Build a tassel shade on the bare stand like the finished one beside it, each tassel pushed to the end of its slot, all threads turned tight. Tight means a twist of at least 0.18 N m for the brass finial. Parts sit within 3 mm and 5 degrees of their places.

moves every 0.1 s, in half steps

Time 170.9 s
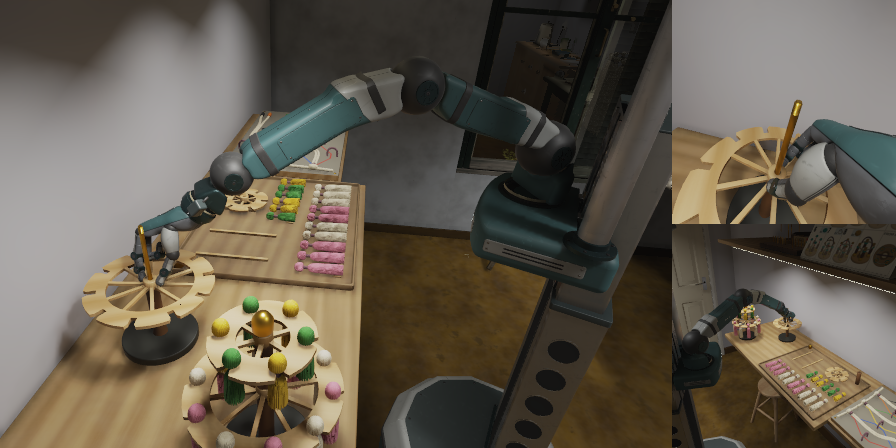C531 R425624412487588455404500528010t515529624i515564625m507545562e539543452

Rt501514496i502487496
R500502502500500500500t501516496i502485496
hold
hold
R500500500
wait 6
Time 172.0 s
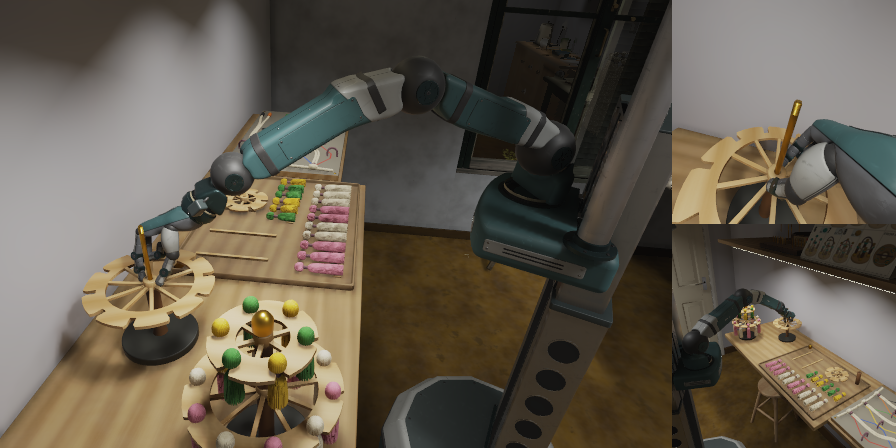C531 R425624412486588455404499528011t515529624i515565625m507545562e539543452

hold
Rt501515496i502486496
Rt501507498i501493498
Rt500499500i500501500
Rt500498500i500502500
Rt500496500i500504500
Rt500494500i500506500m500499503
Rt500494500m500499506
Rt500497500i500502500
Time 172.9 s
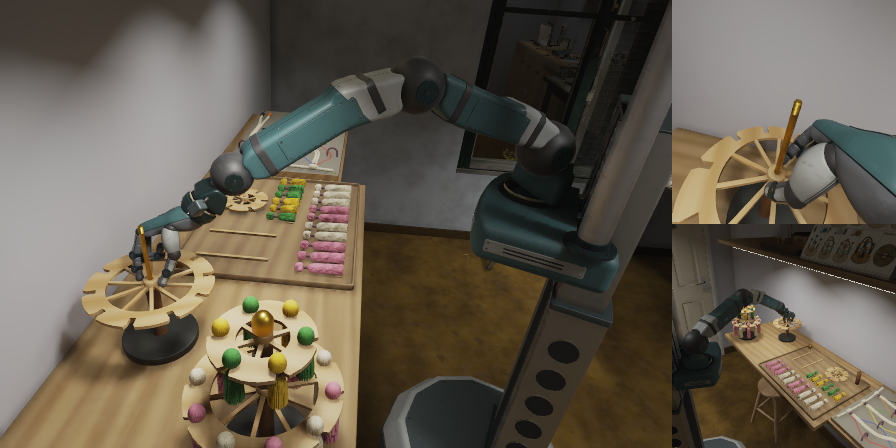C531 R425624412487588455404499528019t515523624i515571626m507544565e539543452

Rm500500506
Rm500500506
Rm500500502
Rm500500502
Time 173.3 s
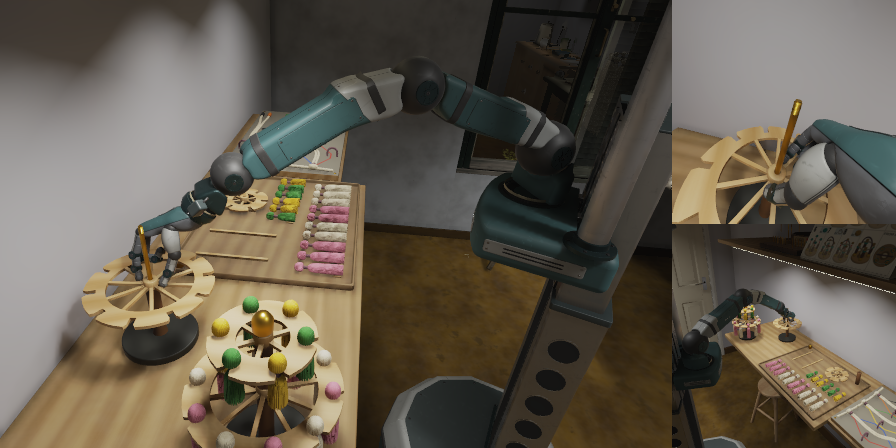C531 R425624412486588455404499528020t515522624i515571626m507543572e539543452

Rm500500502
hold
R502494504m500500502
R504484510500502500500
R504470520
R506456528500504500500
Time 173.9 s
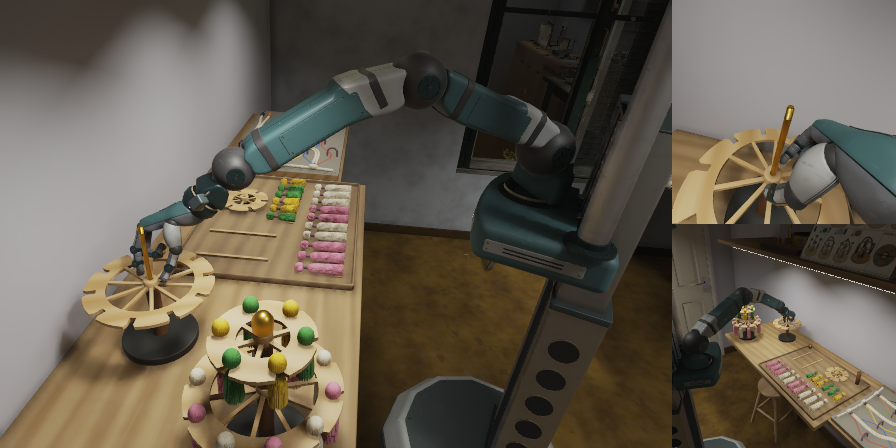C531 R426621414486588455404499529020t515522624i515571626m507543574e540541453

R500454546500506500500
R490462566500510500500
R480482586500514500500
R472498600498516500500
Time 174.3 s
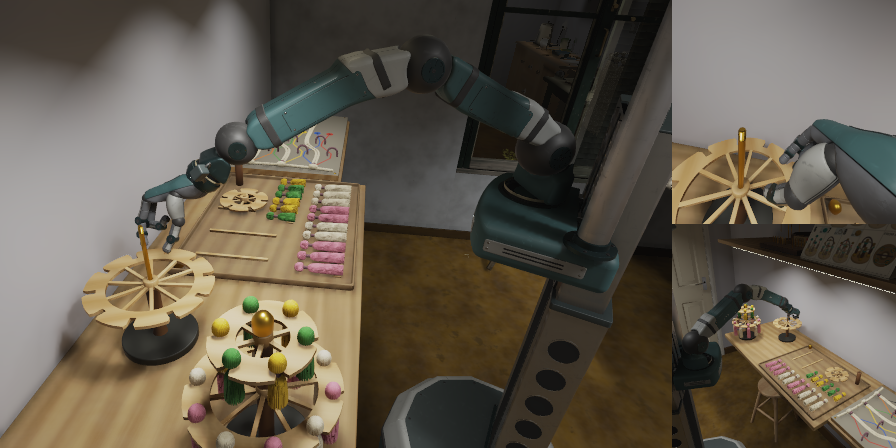C531 R424613427483588456406499535020t515522624i515571626m507543574e541535459

R470508608500518500500
R470512610500516500500
R474512612500516500500
R478512614500518500500
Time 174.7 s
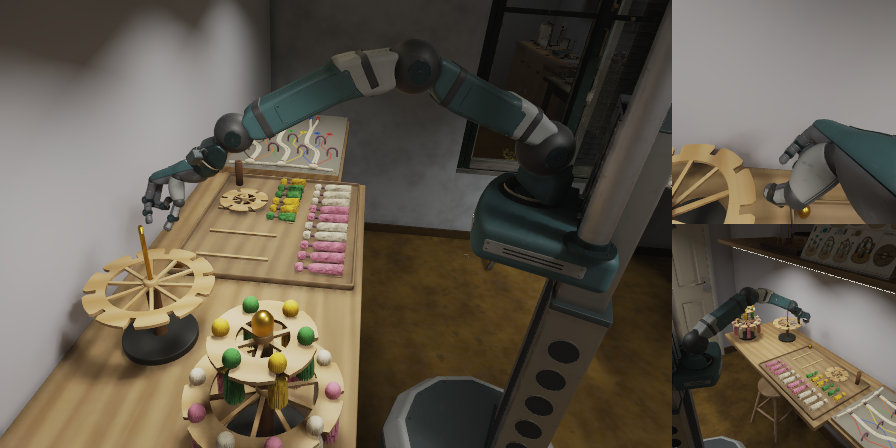C531 R418616449478588458411500546020t515522624i515571626m507543574e538538467

R480510614498518500500
R484510614500518502500
R488512616500516502500
R490510616500516500500
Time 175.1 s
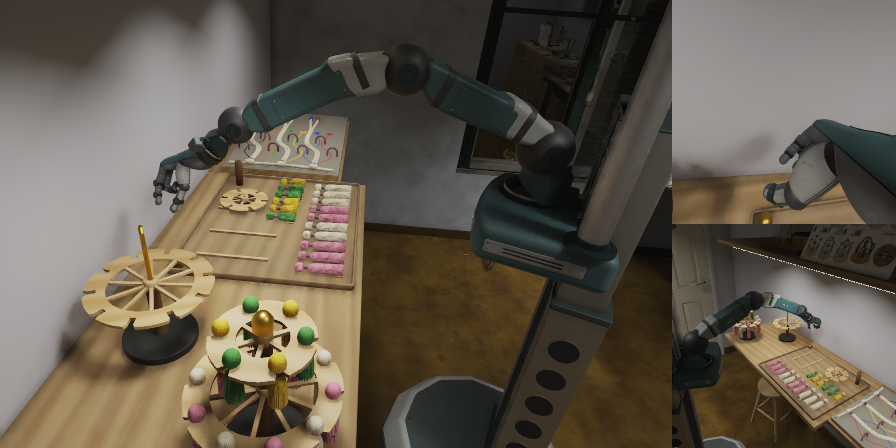C531 R414618472472588460418500557020t515522624i515571626m507543574e536542476

R494510616500518500500
R498512616500518500500
R502510616500518502500
R506510616500516502500
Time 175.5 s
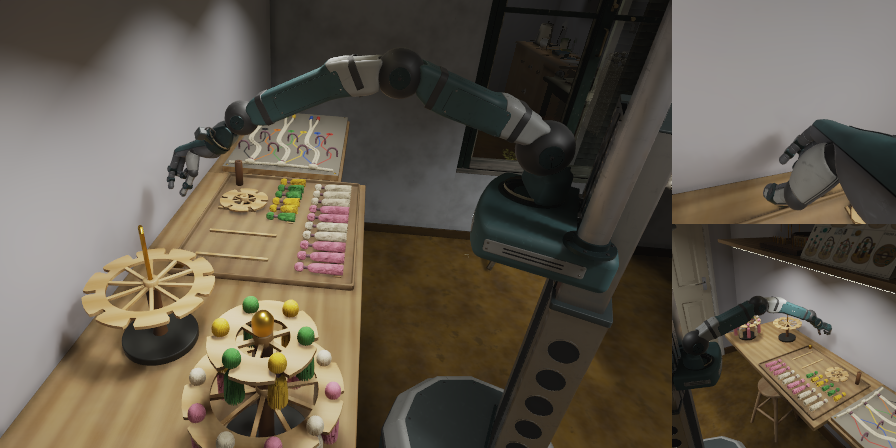C531 R413620495468587464425500566020t515522624i515571626m507543574e536546485

R508510614500516500500
R510510614500516500500
R514512614500518500500
R518510614500518502500
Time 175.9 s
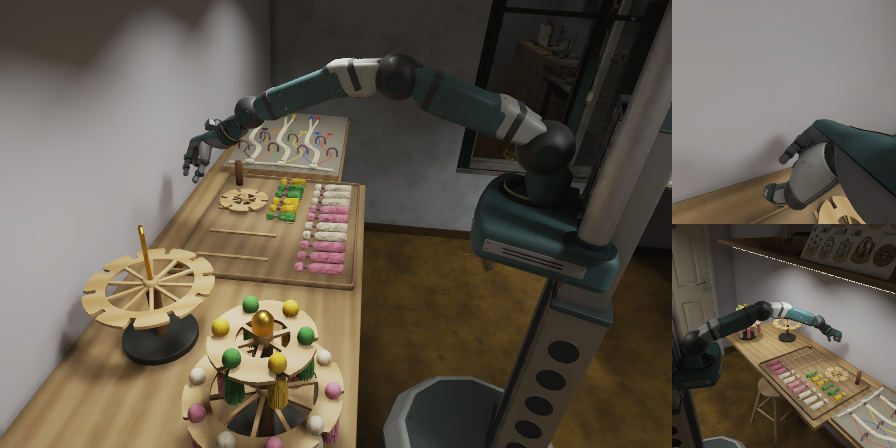C531 R415622519463587467433500575020t515522624i515571626m507543574e536550494

R522510614500516502500
R524512612500516500500
R528512612500516500500
R530512612500516500500
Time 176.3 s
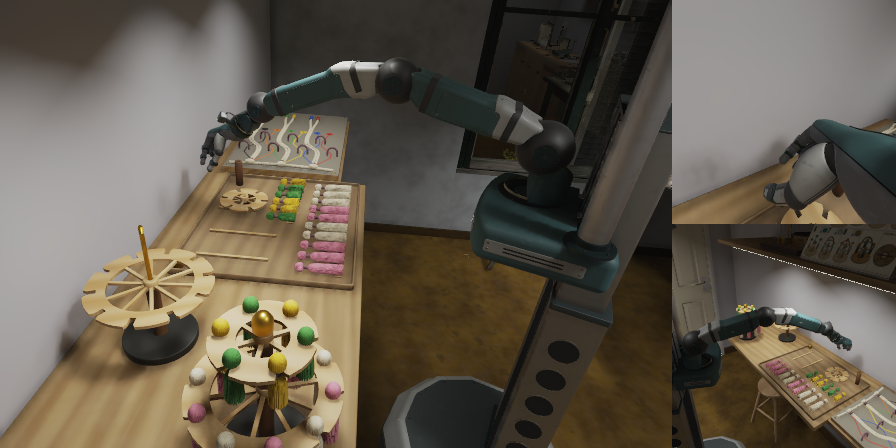C531 R419625541460587471443500582020t515522624i515571626m507543574e538554504

R534508612500516502500
R538510610500518502500
R540510608500516502500
R542510606500516500500
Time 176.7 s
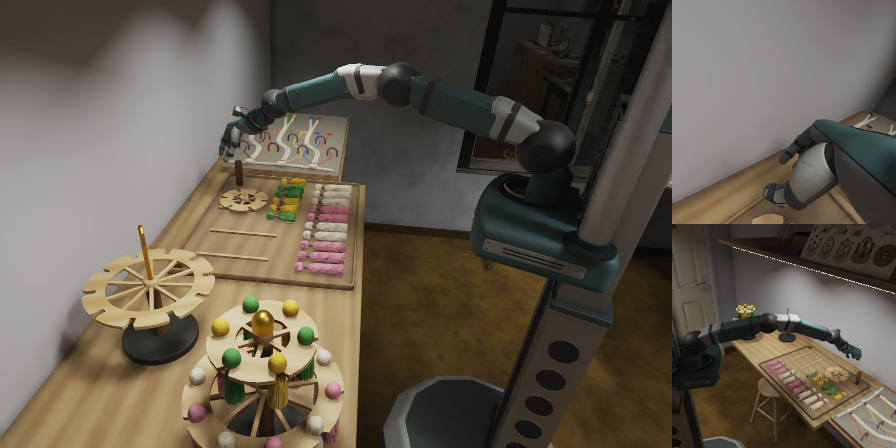C531 R426627564455586476453500588020t515522624i515571626m507543574e541558513

R540510592500514500500
R532506572500512500500
R520504544
R510502520500504500500
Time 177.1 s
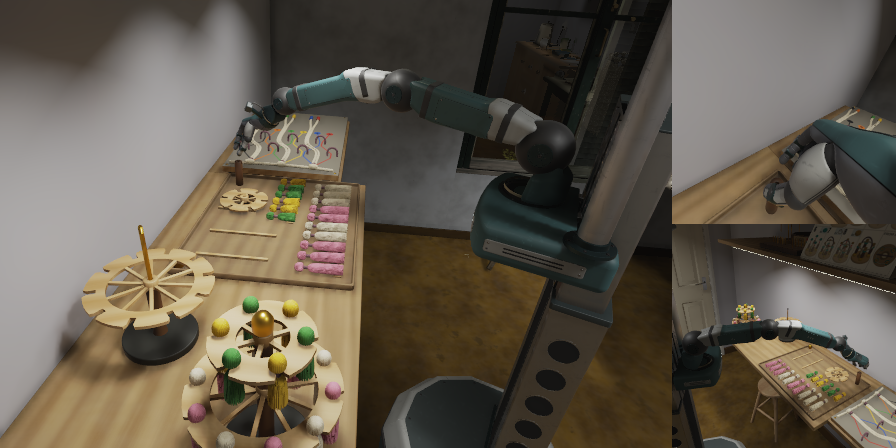C531 R433628579454586480460500592020t515522624i515571626m507543574e543562519

hold
hold
R500502500t500499500i500501500
R500512500t500498500i500502500
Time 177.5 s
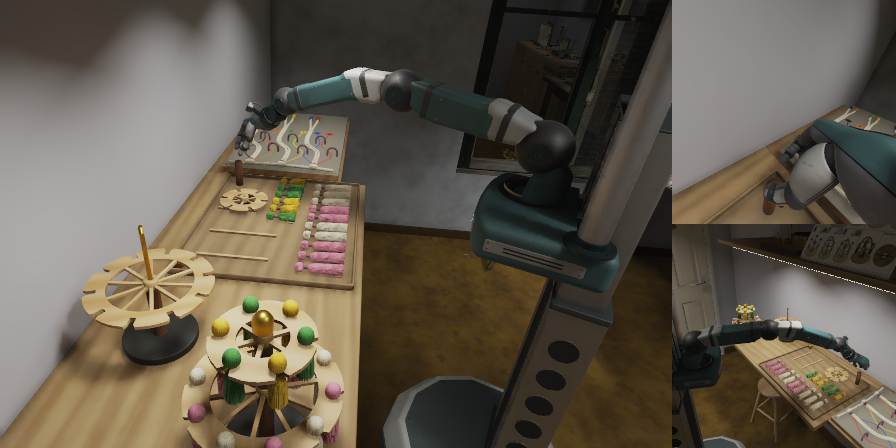C531 R433629580454586480461500592020t515522624i515572626m507543574e544563519

R498526500
R498540498
R498546498
R500542498
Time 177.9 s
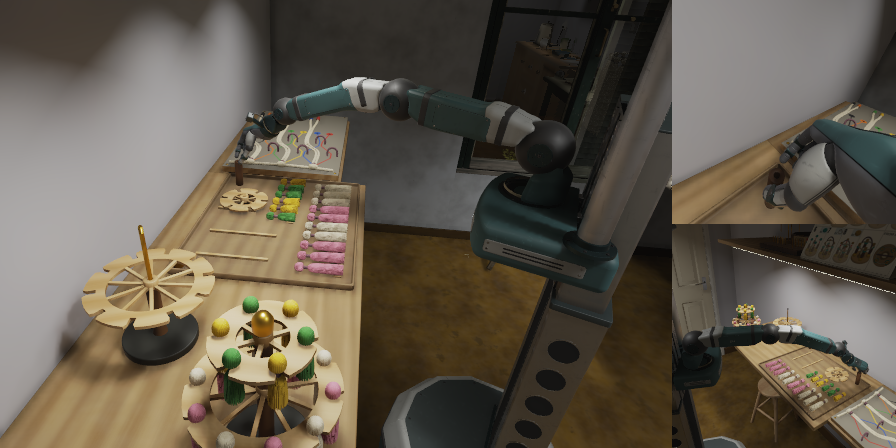C531 R433637579454586480460500592023t515521624i515573626m507543574e543568519

R500534500
R500524500
R500516500
hold
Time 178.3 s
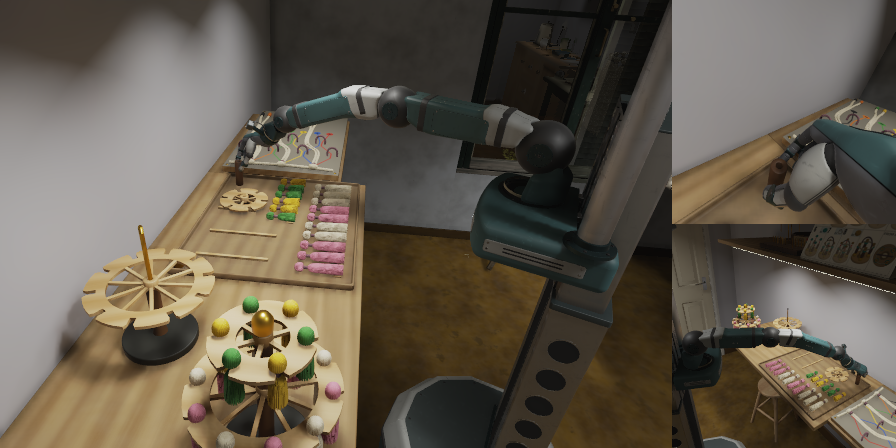C531 R433642579454586480460501592023t515521624i515573626m507543574e543572519

hold
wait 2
Rt500506500i500494500
hold
Ri500494500
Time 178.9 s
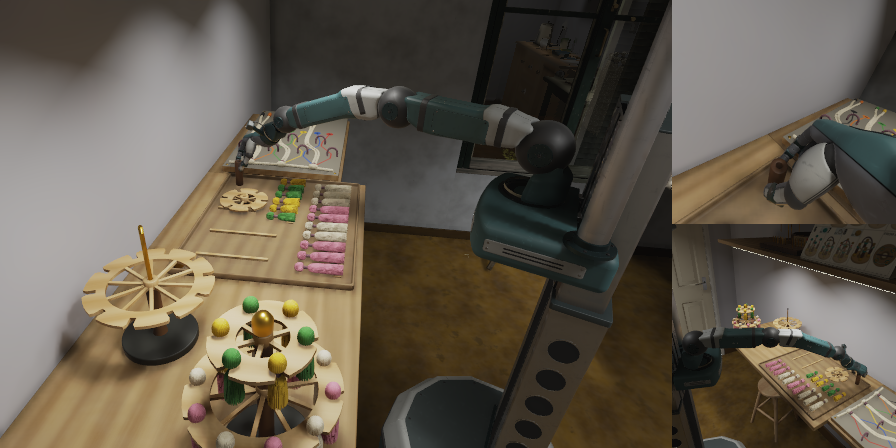C531 R433641579454586480460500592017t515524624i515569626m507543574e543572519

Rt500505500i500494500
Rt500504500i500494500
Rt500504500i500494500
Rt500501500i500497500
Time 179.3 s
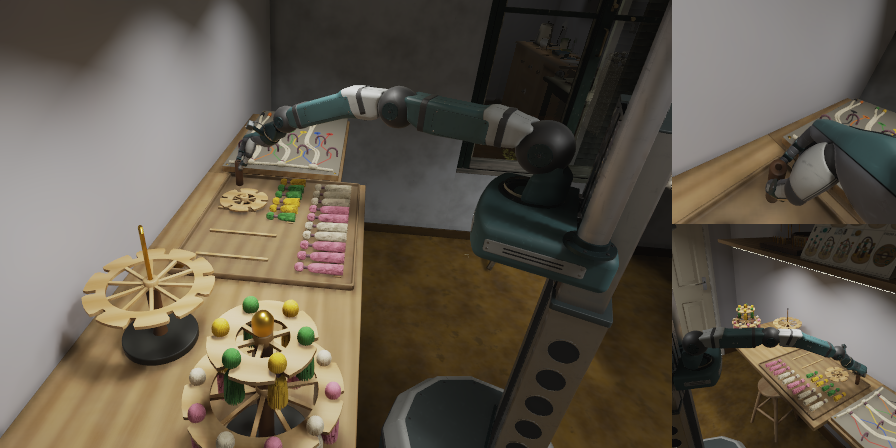C531 R433641579454586480460500592011t515528625i515564626m507543574e543572519

Rt500505499i501493498m500500499
Rt501510497i502489496m500500497
Rt501514496i502486495
Ri502488496m500500497
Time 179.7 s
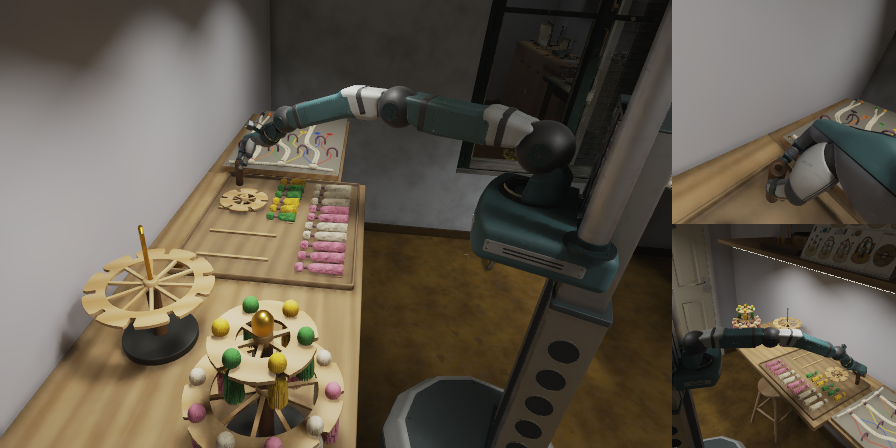C531 R433641579454586480460500592009t515529624i515562625m507543572e543572519

Rt501515496i502487496m500500497
Rm500500497
Rm500500497
hold
R500498500m500500497
R500488500
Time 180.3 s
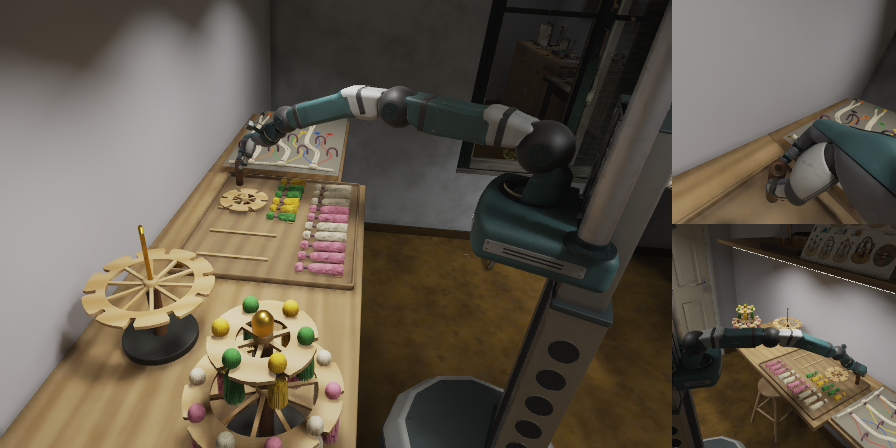C531 R433641579454586480460500592009t515529624i515562625m507544567e543572519

R500474498m500500497
R494456488500498500500
R486444472500496500500
R474442444500492500500m500501498
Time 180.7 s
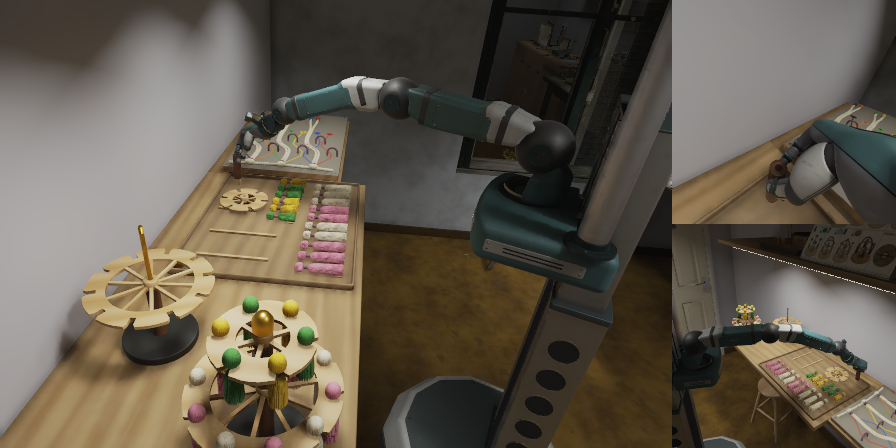C531 R431633577454586479459500591009t515529624i515562625m507544564e542566518

R464450420500488500500
R460458406500486500500
R460462402500484498500
R462464398500484498500
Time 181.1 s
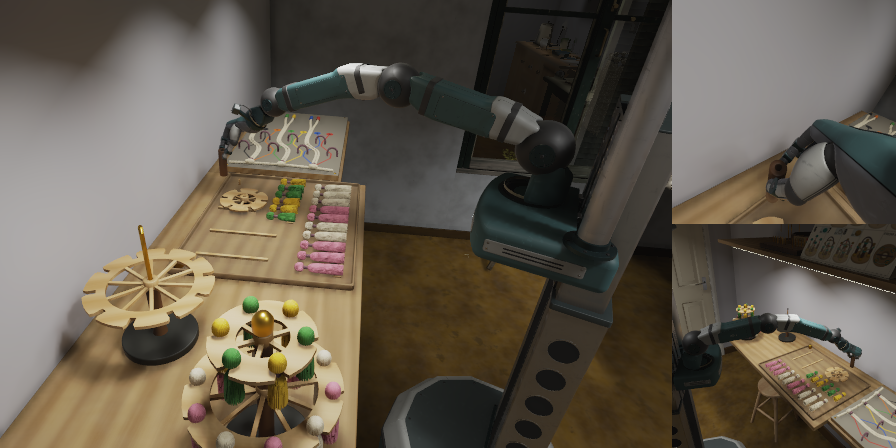C531 R424624559456586475451500587009t515529624i515562625m507545563e540557510

R464464396500484500500
R466462394500486500500
R470462396500486500500
R472462396500486500500
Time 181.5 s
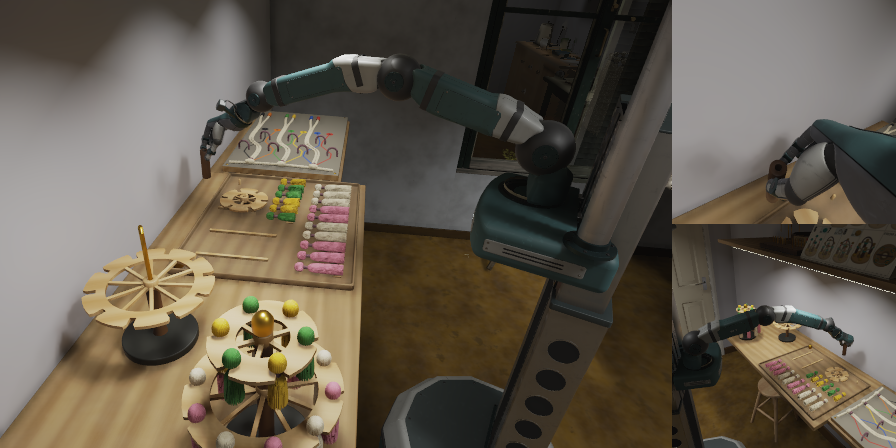C531 R417617538459586470442500581009t515529624i515562625m507545563e538551502

R474462394500486500500
R478464392500486500500
R482462392500486500500
R486462392500484500500
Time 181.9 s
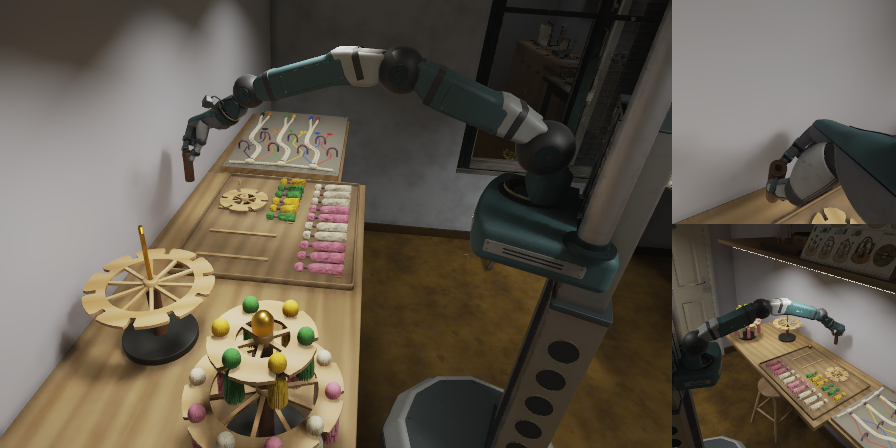C531 R413609516462586466433500575009t515529624i515562625m507545563e537545493

R486460390500484500500
R490462390500486500500
R492462392498486500500
R496462392500486500500
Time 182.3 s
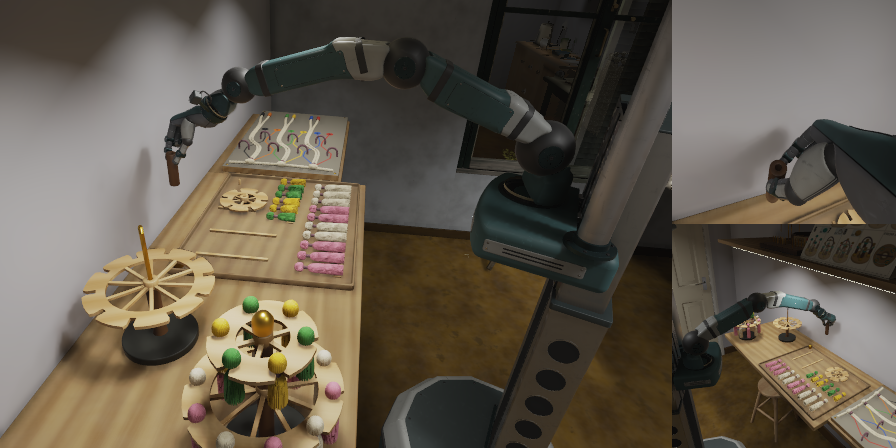C531 R411601494466586462426500567009t515529624i515562625m507545563e538540484

R498460390500484500500
R502462390500484500500
R506462390500484500500
R508462392500486500500
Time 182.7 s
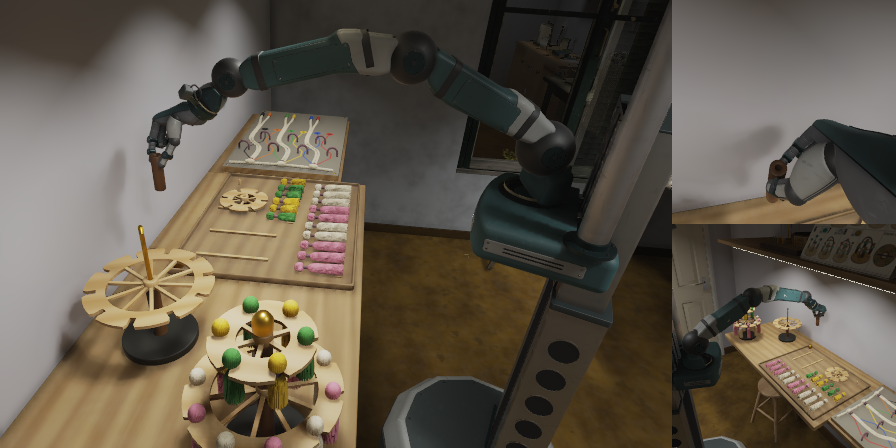C531 R411593471470586459419500558009t515529624i515562625m507545563e539536476

R510460392498486500500
R514462392500486498500
R516462392500484500500
R520460392500484500500
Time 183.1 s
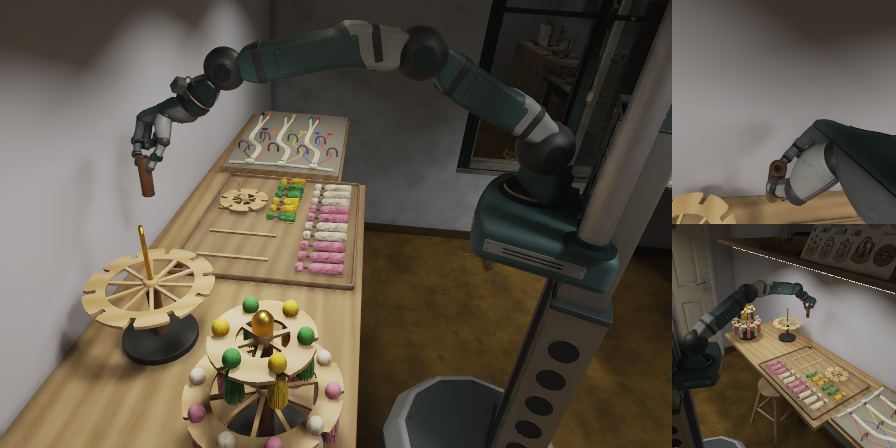C531 R414585450475586456413500549009t515529624i515562625m507545563e541532468

R524460392500484500500
R526460394500484500500
R528462394500484500500
R532462396498486500500
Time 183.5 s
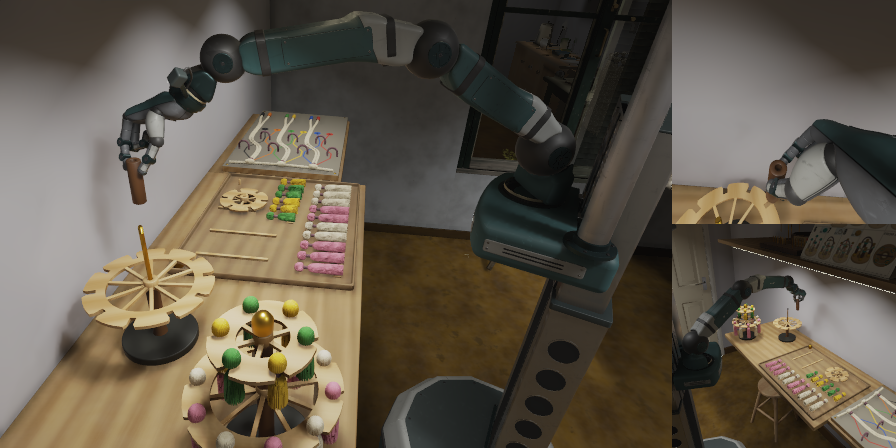C531 R419577428480586454408500539009t515529624i515562625m507545563e544529460

R534468400498486500500
R528492424500488500500
R516516452
R506518478
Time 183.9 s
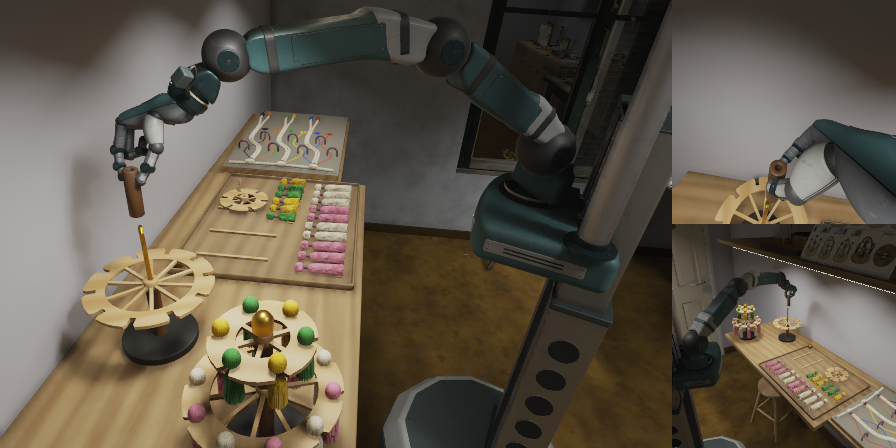C531 R425575412484586452405500532009t515529624i515562625m507545563e547528455

hold
R504500498500500500500
R502500500
Rt503515496i502488497
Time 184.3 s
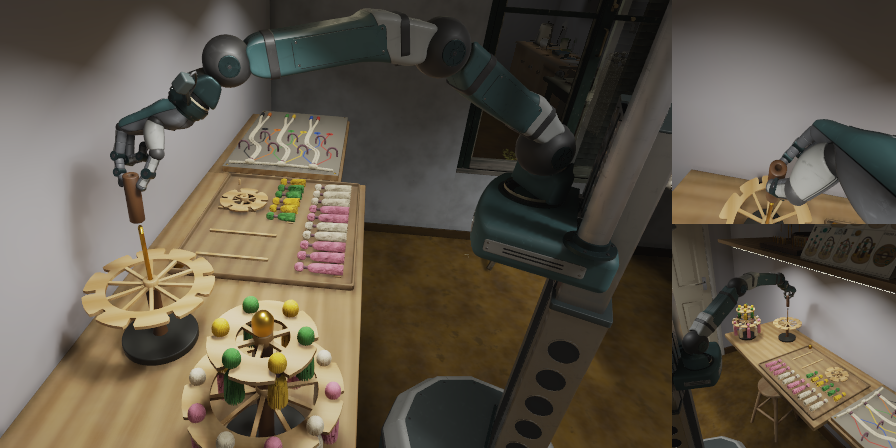C531 R425576411484586452405500532009t515529624i515562625m507545563e547527454

R500502502500500498500
R500504502498502496500
R500506502498504496500t501513496i502486496
R498508504498504494500
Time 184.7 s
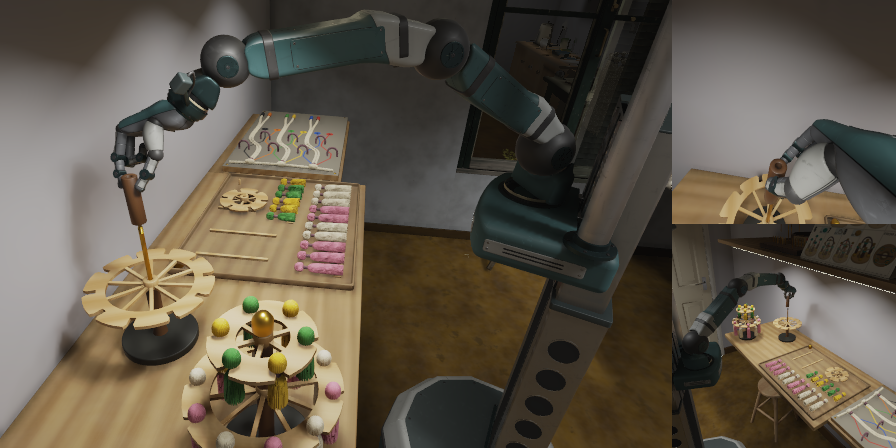C531 R425577411485586451406503533009t517530624i515564626m507545563e546528454

R498510504
R500510502
R500510500
R502510500
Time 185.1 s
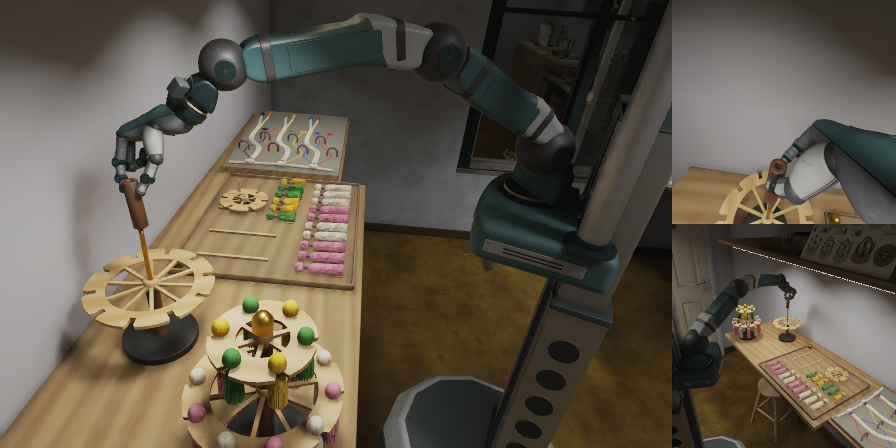C531 R425579412486586451406504534009t517530624i515563626m507545563e546529454

R500510502
R500514502500500498500
R500516500t498513496
R498500500500500500500
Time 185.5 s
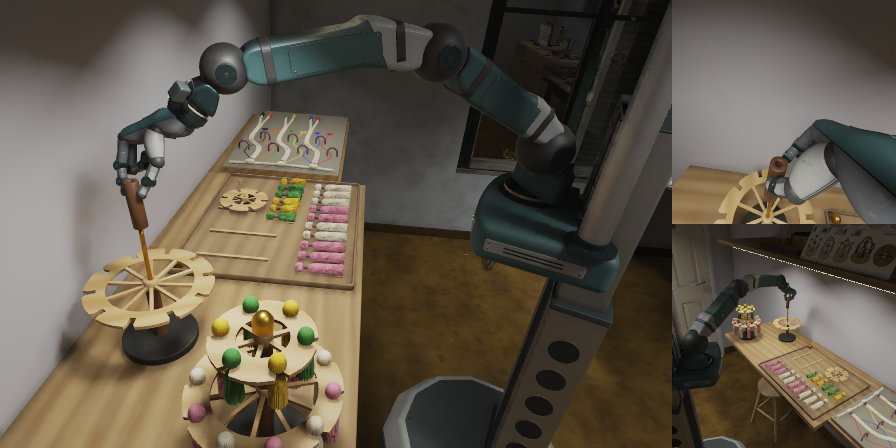C531 R425581412487586451406505534009t517530624i515563626m507545563e545530454

hold
hold
hold
hold
